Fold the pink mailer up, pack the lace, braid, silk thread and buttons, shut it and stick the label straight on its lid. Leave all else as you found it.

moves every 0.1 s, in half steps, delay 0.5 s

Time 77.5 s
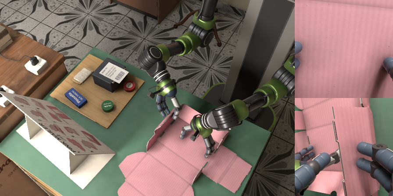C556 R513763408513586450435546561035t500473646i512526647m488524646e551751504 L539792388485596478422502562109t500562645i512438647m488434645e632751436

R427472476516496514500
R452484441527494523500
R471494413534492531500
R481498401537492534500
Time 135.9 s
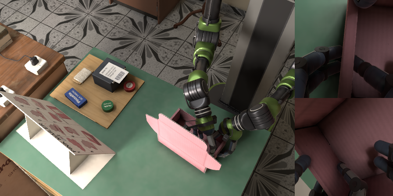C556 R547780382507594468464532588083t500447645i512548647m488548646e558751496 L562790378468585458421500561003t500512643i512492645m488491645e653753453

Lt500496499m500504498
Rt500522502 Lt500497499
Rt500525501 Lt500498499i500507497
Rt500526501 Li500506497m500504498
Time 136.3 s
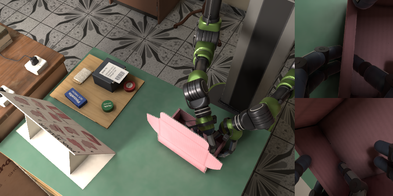C556 R548781382508594466464534587084t500447645i512548647m488548646e558751497 L562790379468585458421500561005t500513645i512491646m488491645e653753453

Rt500528501 L496500498
Rt500529501 Lm500503499
R493550501t500529501 Lt500498499i500505498
R496536500t500530501
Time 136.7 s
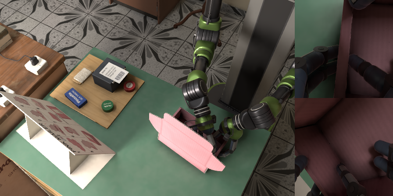C556 R548782382509593464464537586088t500442645i512548647m488548646e558751498 L562790379468584457421500561006t500513645i512490646m488490645e653753453

R499518497t500531500 Lt500497499i500506498m500504499
R502500496t500530500 Li500505498
R503486497t500528499 Li500504499m500503499
R502472501 Lt500498499i500503499m500502499
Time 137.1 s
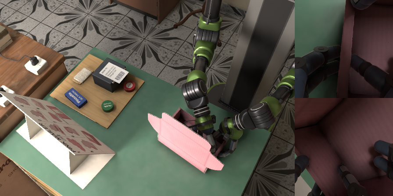C556 R548782382509593464464537586086t500445645i512548647m488548646e558751498 L562790379468584457421500561006t500514645i512490646m488490645e653753453

R500464504t500520498 Lt500497499
R502458501t500490500
Rt500479501 Lt500498499
Rt500479501
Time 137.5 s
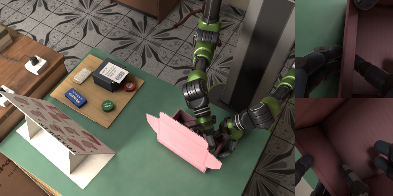C556 R548780381508594466465535587079t500452646i512548647m488548646e558751497 L562790379468585458421500561006t500514645i512491646m488491645e653753453

Rt500488500 Li500502499
hold
hold
R488474517499492506500t500502500i500498500m500498500 Lt500499500i500501500m500501500
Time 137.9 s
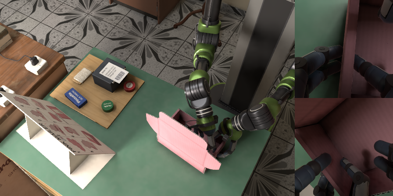C556 R547776381506596473465528589058t500472645i512548647m488548646e557750493 L562790378468585458421500561006t500514645i512491646m488491645e653753453

R476452533498484514500t500506500i500496500m500495500 Lt500501500i500501500m500500501
R464450552496474523500t500502500i500498500m500498500 Lt500502500i500498500m500498500
R456464563497468527500t500498500i500501500m500501500 L503492503t500503500i500497500m500497500
R451480570498464530500m500502500 L507456510t500504500i500496500m500496500
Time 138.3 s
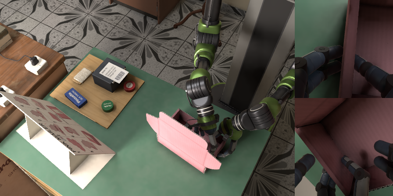C556 R548774381505596474465526590079t500452646i512548647m488548646e557750492 L562790378468585458421500561007t500515645i512491646m488491645e654753453

R447488573497462531500i500501500m500501500 L515414516t500508500i500489500m500490500
R447490575499462532500 L525382513498502499500t500511501i500484501m500485501
R450492572498464530500 L534376507494506499500
R464494552499474522500 L537400497484516497500t500505500
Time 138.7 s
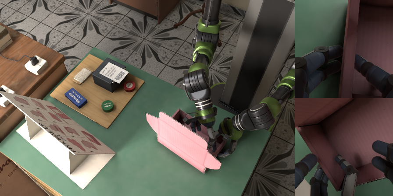C556 R544768386500596473455524586073t500455646i512545647m488545646e557750494 L562790378468585458421500561009t500517645i512490646m488490646e654753453

L534432489474524495500m500496500
L528462482468530492500i500498500
L524478480465534491500
L524486480462534492500
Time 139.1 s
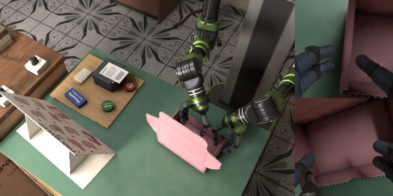C556 R535766397489595470435516574077t500452646i512546647m488546646e557751500 L564777380467584458421500562031t500526645i512478646m488478646e654753453

L523490482462536492500
L523492482462534492500
L522492481464534492500
L522492481464534492500
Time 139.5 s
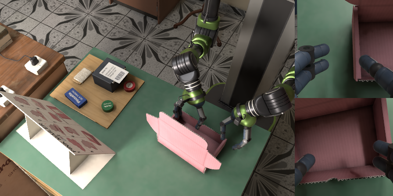C556 R531766402485594468427512568077t500452646i512546647m488546646e557752504 L569766378463579451430511570039t500529645i512473647m488472647e654753454

L520492480464536492500
L522492481462536492500
L522492481462534492500
L522492479462534492500
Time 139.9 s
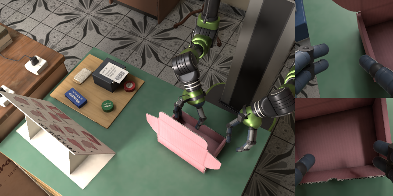C556 R531766402485594468427511568077t500452646i512546647m488546646e557752504 L573764375456570443446530578040t500529645i512472647m488472647e655753456

L522492479464534492500
L522492479465534491500
L522492479463534490500
L522492479462534492500
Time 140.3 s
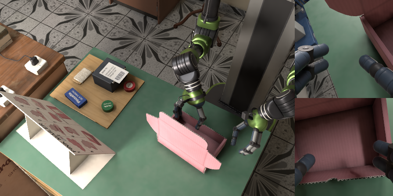C556 R531766402485594469428511568077t500452646i512546647m488546646e557752504 L576763371447560440463548580040t500529645i512472647m488472647e655752458

L522492479462536492500
L522492479464534492500
L520492480464532492500
L515494487474524495500
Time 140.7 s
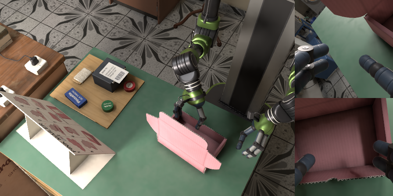C556 R531766402485594469428511568077t500452646i512546647m488546646e557752504 L579761368438550439480564574040t500529645i512472647m488472647e655752460

hold
hold
hold
R501498503
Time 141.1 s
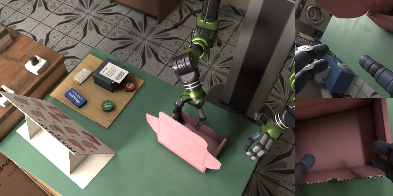C556 R531766402485594469428511568077t500452646i512546647m488546646e557752504 L582760364428541443496579561040t500529645i512472647m488472647e654752460

hold
R480496515501500503500
R443490538504500506500
R407484559507500510500
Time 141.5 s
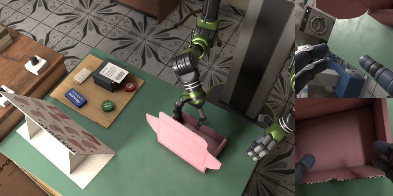C556 R531766402485594469428511568077t500452646i512546647m488546646e557752504 L584759363425537446503584554040t500529645i512472647m488472647e653752460

R387480574508500510500
R379480579508500510500
R378482581508500510500
R376482580507500508500
R375484577507500508500
R372486574
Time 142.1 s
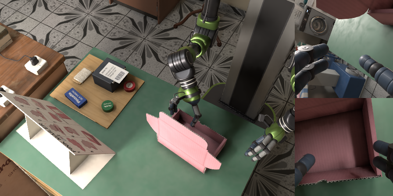C556 R525765406483594470427509568077t500452646i512546647m488546646e556752504 L584759363425537446503584554040t500529645i512472647m488472647e653752460

R369490570505498504500
R368492570505498504500
R367494565
R366498563503498503500
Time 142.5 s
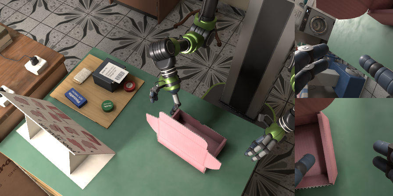C556 R505762419478594474427502568077t500452646i512546647m488546646e552751504 L583759363425537446503584554040t500529645i512472647m488472647e653752460

R364498559
R363500556501498503500
R363502555
R363504555499498502500
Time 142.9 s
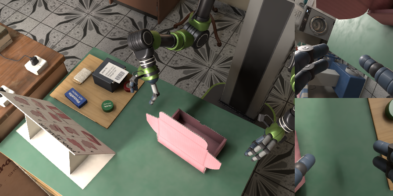C556 R484760430476594476426499567077t500452646i512546647m488546646e543750502 L583759363425537446503584554040t500529645i512472647m488472647e653752460

R363504555
R362504554497498501500
R363504555497498501500
R363506555495498502500
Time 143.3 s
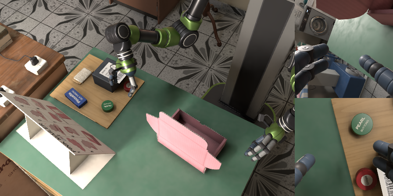C556 R462760439476594476425498567077t500452646i512546647m488546646e531746501 L583759363425537446503584554040t500529645i512472647m488472647e653752460

R364506557495498502500
R390504549495500502500
R432500535
hold
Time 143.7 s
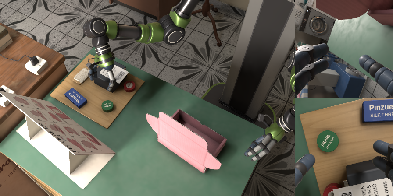C556 R440761448476594475425498566077t500452646i512546647m488546646e516739501 L583759363425537446503584554040t500529645i512472647m488472647e653752460

R493496506
hold
hold
hold
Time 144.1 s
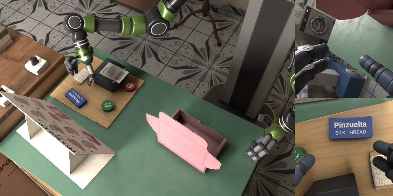C556 R418763456477593472424500565077t500452646i512546647m488546646e500728503 L583759363425537446503584554040t500529645i512472647m488472647e653752460

hold
R503498499 L503500499
R503496497
hold
